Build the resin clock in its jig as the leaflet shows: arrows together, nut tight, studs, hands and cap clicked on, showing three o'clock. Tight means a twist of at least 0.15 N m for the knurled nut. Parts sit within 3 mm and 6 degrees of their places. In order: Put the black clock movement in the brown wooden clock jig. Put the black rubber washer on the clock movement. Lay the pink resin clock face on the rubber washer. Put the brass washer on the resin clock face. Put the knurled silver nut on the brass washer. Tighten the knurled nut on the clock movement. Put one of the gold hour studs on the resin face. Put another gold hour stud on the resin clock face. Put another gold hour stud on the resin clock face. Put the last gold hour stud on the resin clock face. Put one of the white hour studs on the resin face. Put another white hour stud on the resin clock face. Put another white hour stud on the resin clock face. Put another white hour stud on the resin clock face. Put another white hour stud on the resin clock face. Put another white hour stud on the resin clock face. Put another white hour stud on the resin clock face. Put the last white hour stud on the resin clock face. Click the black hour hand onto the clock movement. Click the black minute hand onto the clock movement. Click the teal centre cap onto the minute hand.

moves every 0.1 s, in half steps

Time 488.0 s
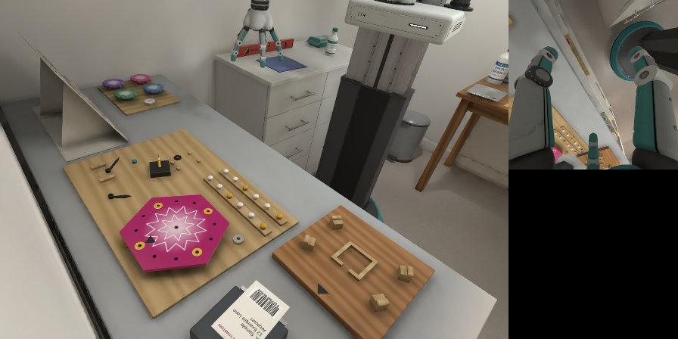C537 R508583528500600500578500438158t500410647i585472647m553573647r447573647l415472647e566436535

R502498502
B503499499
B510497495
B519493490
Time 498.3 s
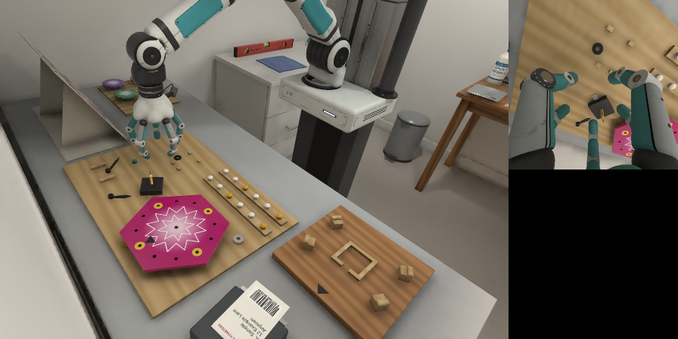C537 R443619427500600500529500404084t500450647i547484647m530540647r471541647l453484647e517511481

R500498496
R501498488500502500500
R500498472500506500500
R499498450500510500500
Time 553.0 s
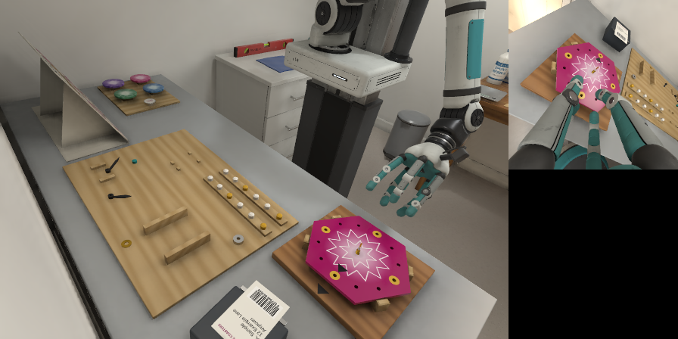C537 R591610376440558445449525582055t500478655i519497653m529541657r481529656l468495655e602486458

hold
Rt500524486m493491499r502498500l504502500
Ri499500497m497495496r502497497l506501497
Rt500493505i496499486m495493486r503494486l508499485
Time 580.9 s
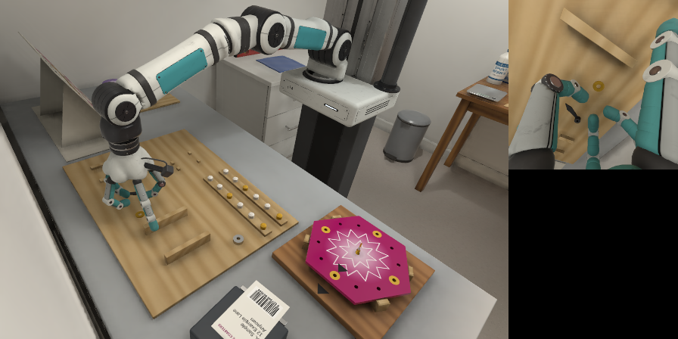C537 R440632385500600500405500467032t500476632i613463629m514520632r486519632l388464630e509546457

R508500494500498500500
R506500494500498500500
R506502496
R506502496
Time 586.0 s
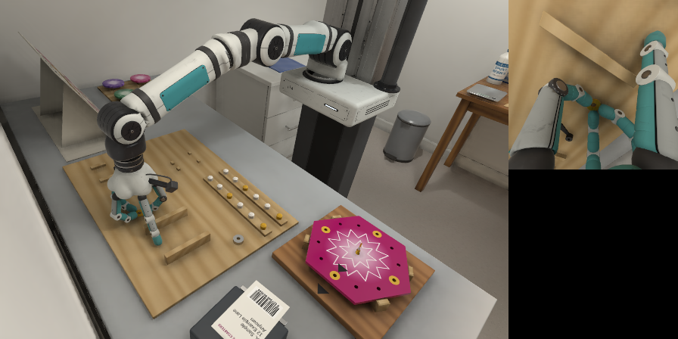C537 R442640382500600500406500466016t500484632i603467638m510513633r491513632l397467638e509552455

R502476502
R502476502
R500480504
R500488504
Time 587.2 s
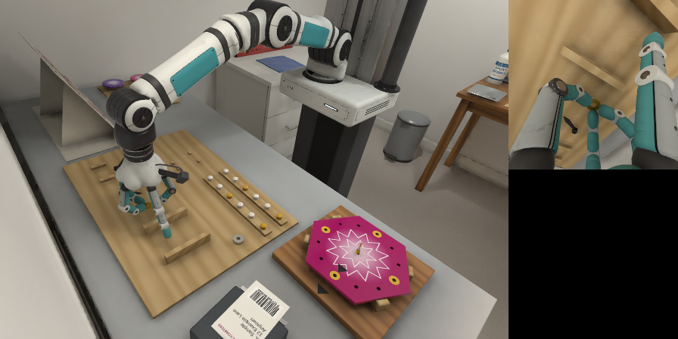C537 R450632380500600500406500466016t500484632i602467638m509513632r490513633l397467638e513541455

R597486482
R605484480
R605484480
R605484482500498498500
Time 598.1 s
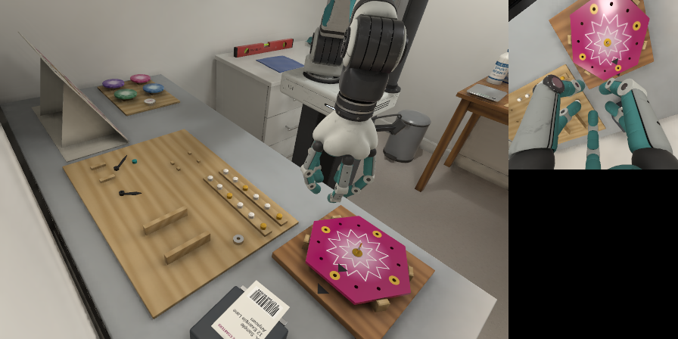C537 R543589359500600500440500420043t500467647i527491647m517523647r484522647l473491647e560503458

R447506513500466500500t500506500
R447506513500464502500t500505500
R447504511500466502500t500503499i495502498m497496498r503496498l506502498
R449502511500466500500t500502500i499500500m499500500r501500500l501500500
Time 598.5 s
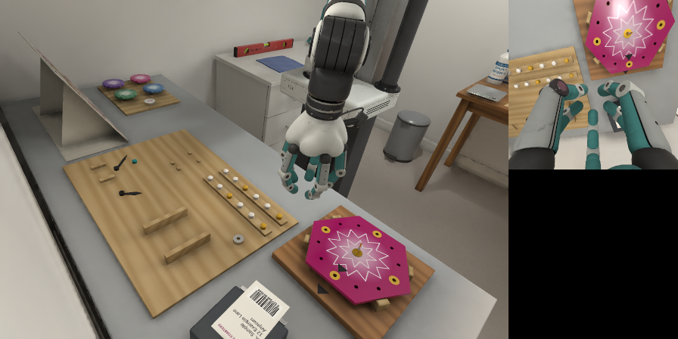C537 R531591361500600500462500407034t500473647i523492646m514520646r485519646l477492646e555503458

R447504513500466500500t500501500i501500500r500501500
R447506513500466500500
R447506513500466500500m501501500l499500500
R447504513500466500500
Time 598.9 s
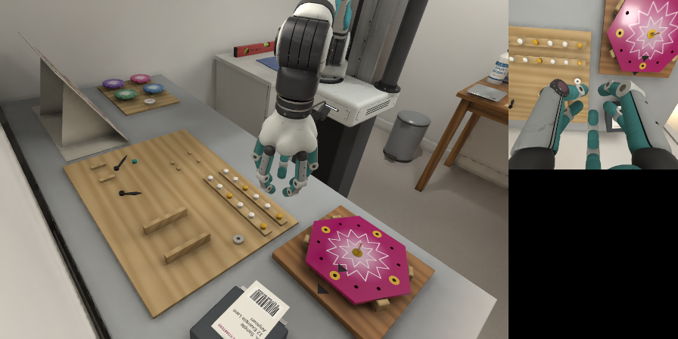C537 R520592363500600500487500401036t500474647i525492646m515521647r485521647l476492647e550504458

R447504511500466500500
R449506511498466500500
R449512513498466502500
R455522513500470502500
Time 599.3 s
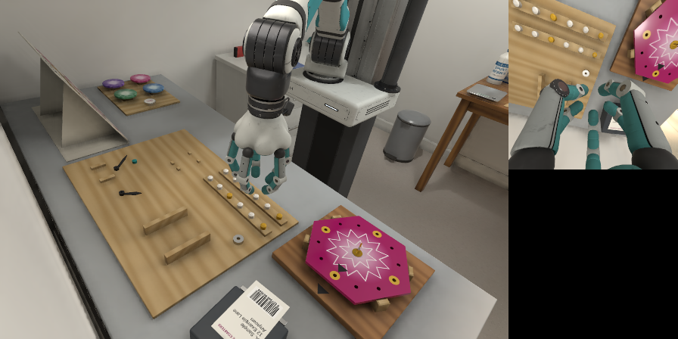C537 R508595365500600500512500401036t500474647i525492647m515521646r485521647l476492647e546506458

R461536510500474500500
R470548508500480500500
R482560505500490500500
R492568504500496500500
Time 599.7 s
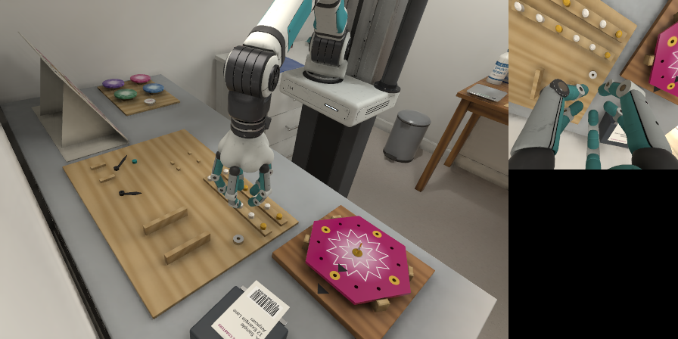C537 R503606366500600500524500403036t500474647i525492647m515521646r485521647l476492647e542510455

R498572504
R500570504
R502568502
R502560502
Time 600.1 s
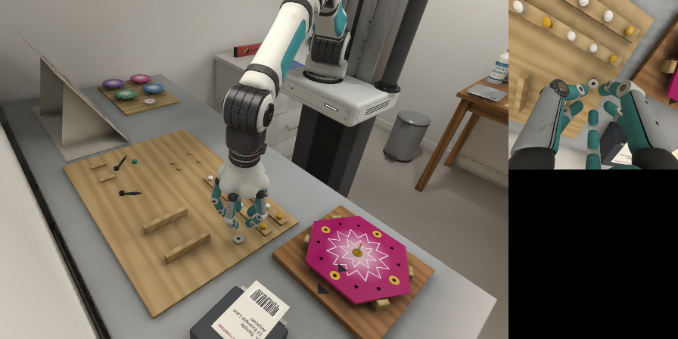C537 R503622366501600501524500403036t500474647i525492647m515521646r485521647l476492647e540516452

R500548504
R500534504
R500522502
R500510502
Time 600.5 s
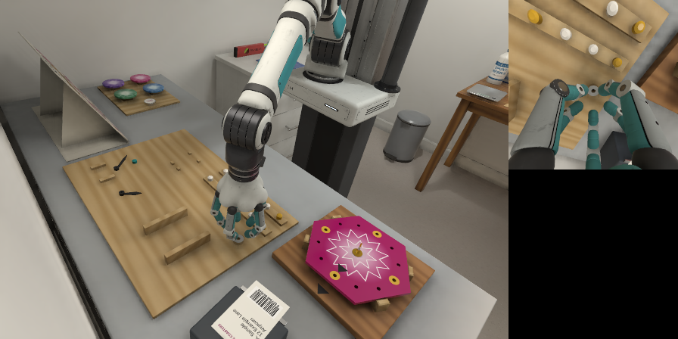C537 R503629366500600500524500403036t500474647i525492647m515521646r485521647l476492647e539519450

R500502502
hold
hold
R500508502
R500522502
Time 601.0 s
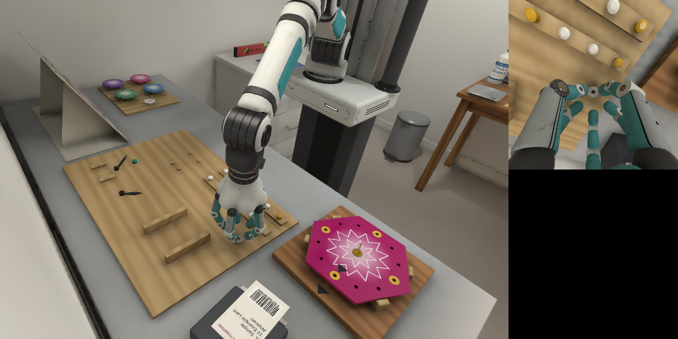C537 R503631366500600500524500403036t500474647i525492647m515521646r485521647l476492647e539520449

R500532502
R500534502
R502528504
R502518504
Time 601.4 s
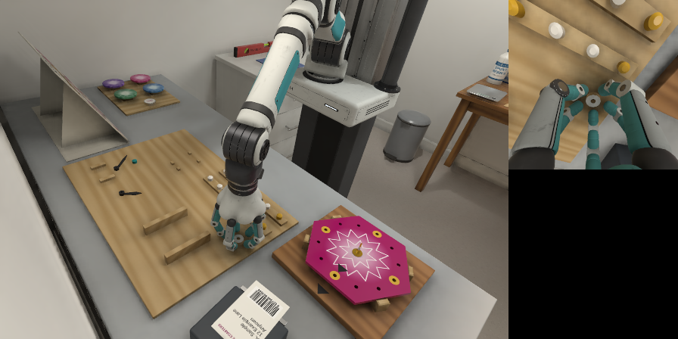C537 R503638366500600500524500403036t500474647i525492647m515521646r485521647l476492647e538523447

R500506502
hold
Rl499500500
hold
Rt500502500i498500500m499499500r501499500l501500500
Rt500505500i495501500m497496500r503496500l504501500
Rt500505500
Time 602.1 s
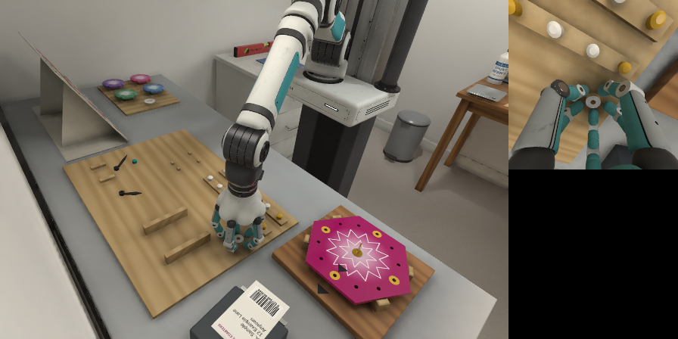C537 R503638366500600500524500403033t500476647i523492647m514520647r486520647l477492647e538524447

Rt500505500i495502500m497496500r503496500l505502500
Rt500505500i495502500m497496500r503496500l505502500
Rt500505500i495502500m497496500r503496500l505502500
Rt500505500i495502500m497496500r503496500l505502500
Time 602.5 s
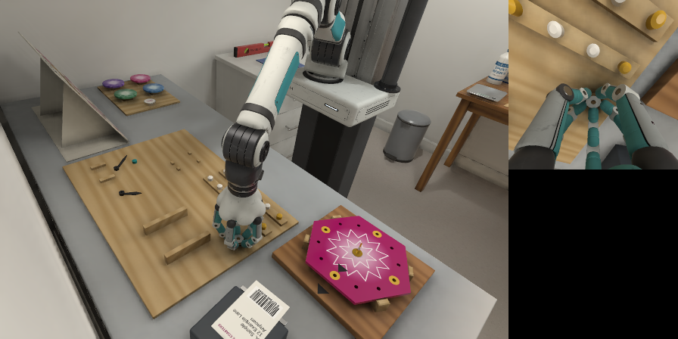C537 R503638366500600500524500403022t500482647i518494647m511516647r489516647l482494647e538524447

Rt500501499i498501499m499498499r501498499l502501499
Rt500504497i493502496m496494496r504494496l507502496
Rt500508495i489504493m494491493r507491493l511503493
Rt500509495i487504493m493490493r507490493l513504493
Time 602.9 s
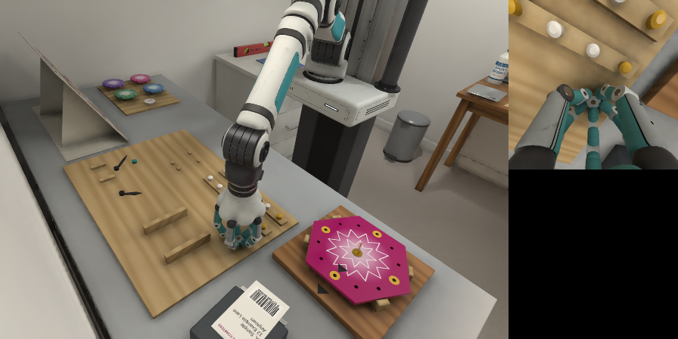C537 R503638366500600500524500403019t500483646i517495646m511514646r490514646l483495646e538524447

hold
Rl512503494
hold
Rm493492495
hold
R504490502500496500500
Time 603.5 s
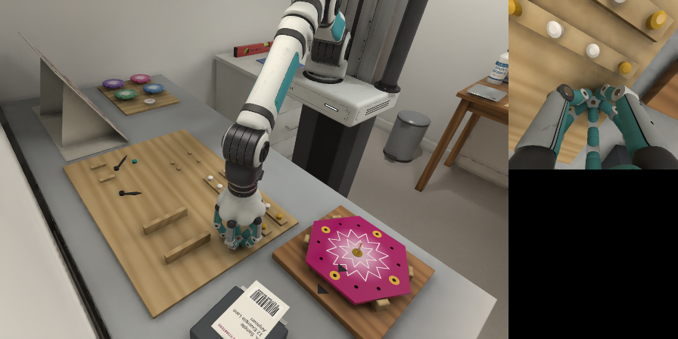C537 R503638366500600500525500403018t500483646i517495646m510514646r490514646l483495646e538524447

R510480501500488500500
R528474496498466500500
R548474493498444500500
R566474490500424502500
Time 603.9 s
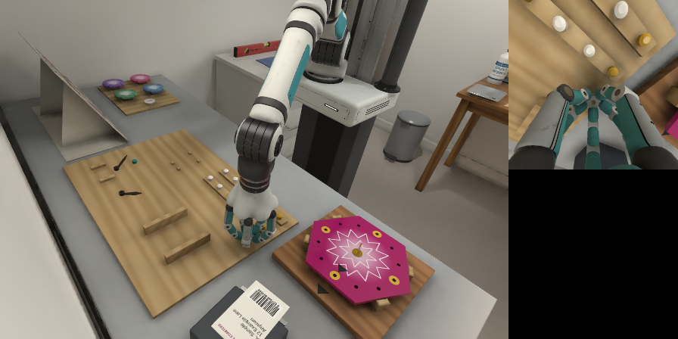C537 R511634365500600500553500415018t500483646i517495646m510514646r490514646l483495646e541520448

R578472490500410502500
R581470487500404500500
R581470487500404498500
R582472489500404500500i487502493r507492494
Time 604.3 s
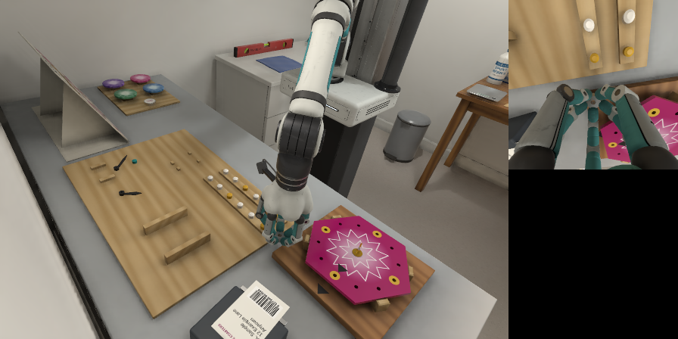C537 R528628362500600500595500469018t500483646i517495646m510514646r490514646l483495646e550516448

R582472489500402500500
R581470487500402500500
R581470487500402500500
R581470487500404500500
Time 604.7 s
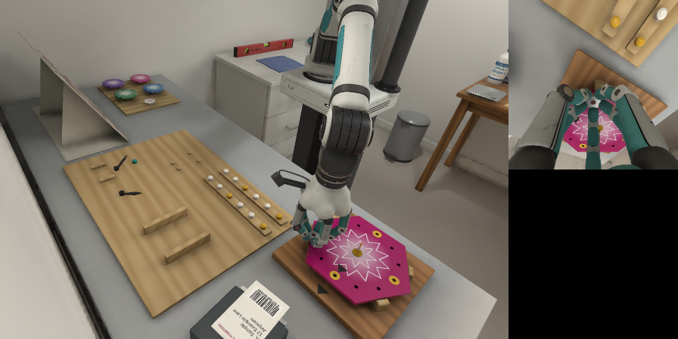C537 R545622358499600500592501540019t500483646i517494646m510514646r490514646l483495646e558513449

R582470489500404500500
R582472489502404500500
R578472490500406500500
R566478490500420498500
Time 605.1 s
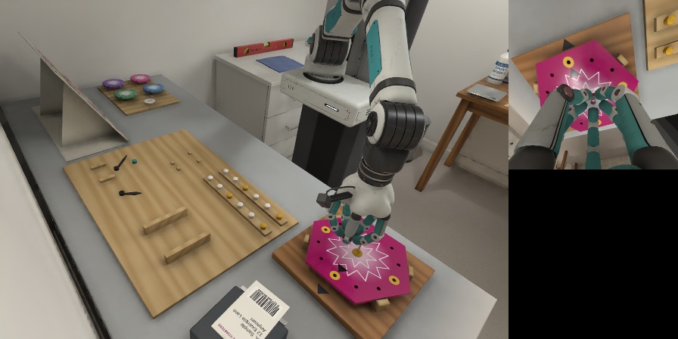C537 R562617355499600500545501589019t500483646i517494646m510514646r490514646l483495646e566512449

R552486493500438498500
R532502498500462500500
R514514501500484500500
R504512502500496498500
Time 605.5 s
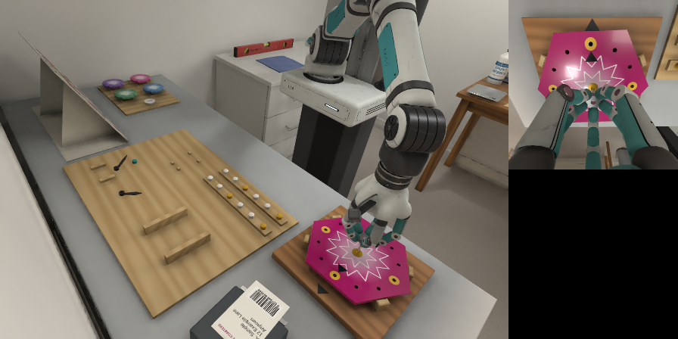C537 R568618354499600500522500598019t500483646i517494646m510514646r490514646l483495646e569513448

hold
hold
hold
R500504504
R500512504
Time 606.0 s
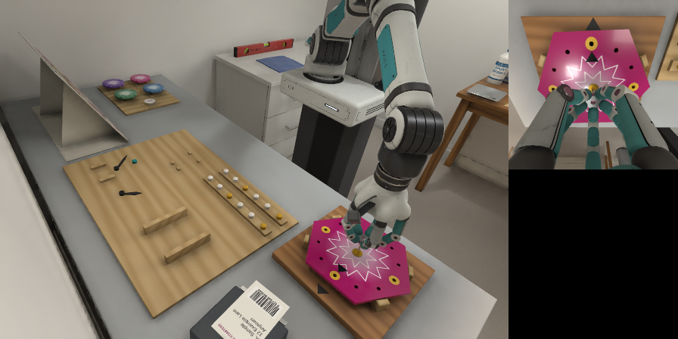C537 R568618354500600500522500598019t500483646i517494646m510514646r490514646l483495646e569513448

R500516504
R500518502m492492494r507492495l513502493
R500518502
R500518502
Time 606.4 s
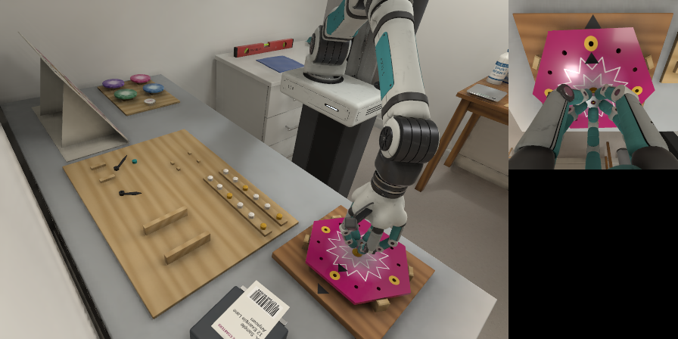C537 R568623354500600500522500598019t500483646i517494646m510514646r490514646l483494646e569515446

R500516504
R500516504
R500510504
R500506502
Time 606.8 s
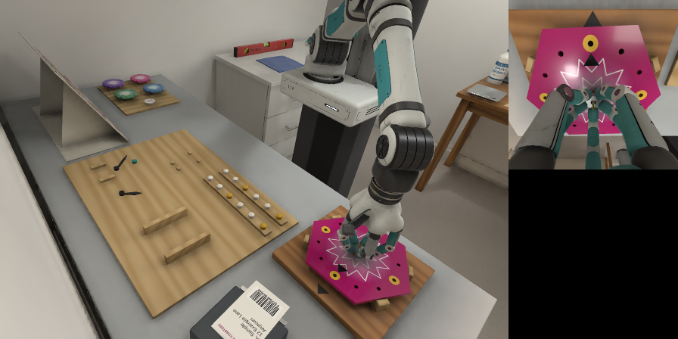C537 R568626354500600500522500598019t500483646i517494646m510514646r490514646l483494646e569516445

R500502502
hold
hold
R500498502500518500500
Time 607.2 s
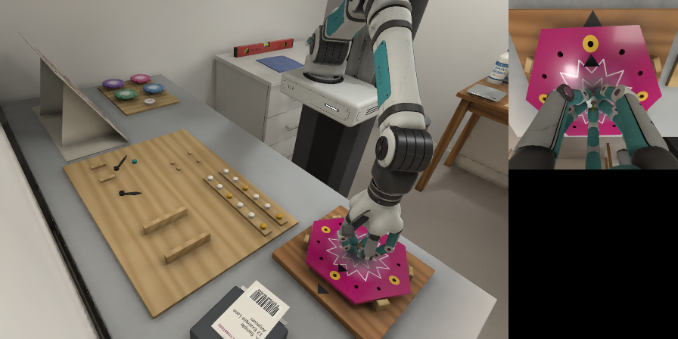C537 R568627354500600500522500597019t500483646i517494646m510514646r490514646l483494646e569516445

R500498502500542500500
R500498504500572500500
R498498504500594500500m493492495l512504493
R498498504500604500500
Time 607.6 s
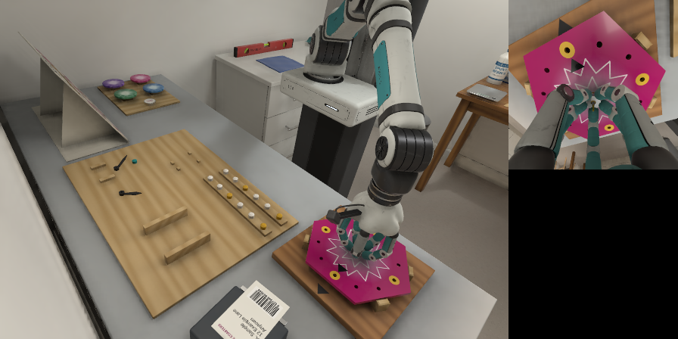C537 R568627354500600500565500576019t500483646i517494646m510514646r490514646l483494646e569516445

R500498504500606500500
R500498504500606500500
R500498504500606500500
R500498504500606500500
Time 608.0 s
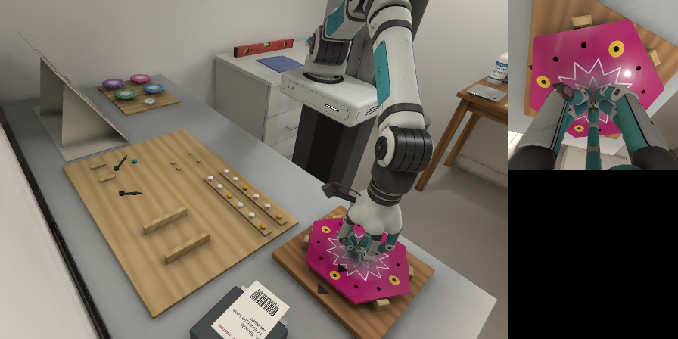C537 R568627355500600500600500508019t500483646i517494646m510514646r490515646l483495646e569516445

R500498504500608500500m492492494l513502493
R500498504500608500500
R500498504500606500500
R500498504500606500500
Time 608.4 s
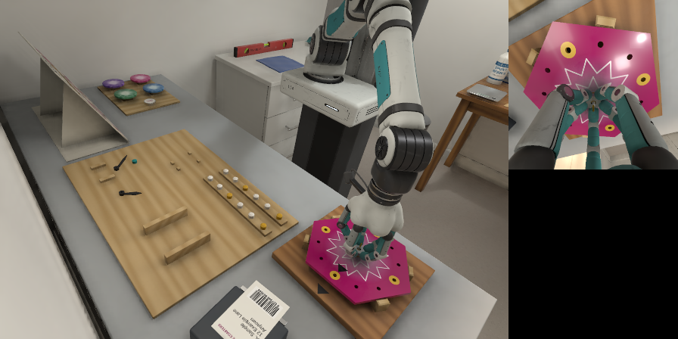C537 R568627355500600500576500435019t500483646i517494646m510514646r490515646l483495646e569516445

R500498504500606500500
R502498504500606500500
R502498504500608500500r506490494
R502498504500608500500
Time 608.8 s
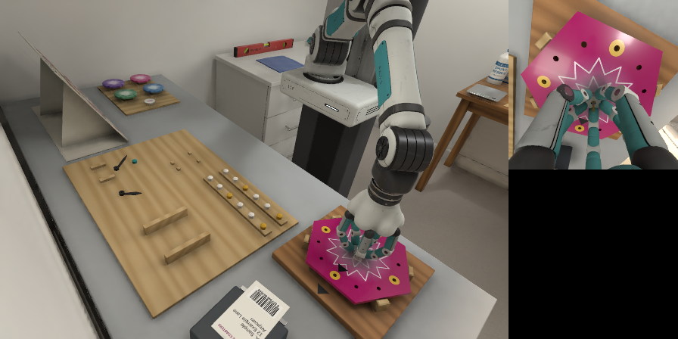C537 R568627355500600500508500400019t500483646i517494646m510515646r490515646l483495646e569516445

R502498504500606500500
R500498502500606500500
R500498502500606498500
R500498502498606500500
